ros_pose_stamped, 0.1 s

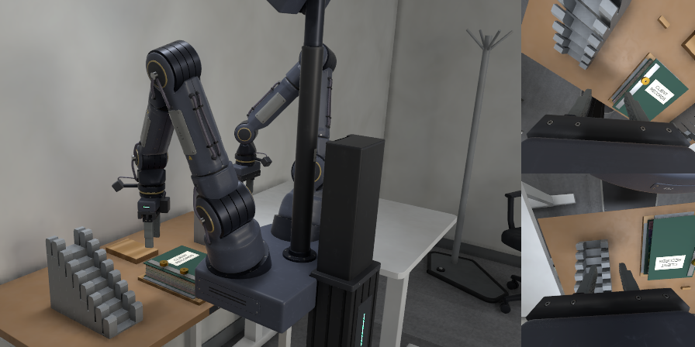R 307 -201 211, 0 0 -100, -2 100 0, 40. L 309 199 202, 0 0 -100, 54 -84 0, 60. Base. Camera -647 1079 746, 55 -79 -27, -81 -58 4
right_pose: {position: {x: 0.3070, y: -0.2005, z: 0.2111}, orientation: {x: 0.009, y: -1.000, z: 0.001, w: 0.000}}
right_gripper: {position: 0.0399}
left_pose: {position: {x: 0.3092, y: 0.1991, z: 0.2016}, orientation: {x: 0.959, y: 0.283, z: 0.000, w: 0.000}}
left_gripper: {position: 0.0604}
base: {forward: 0.0000, left: 0.0000, turn_left: 0.000}

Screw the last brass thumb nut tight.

finished: true
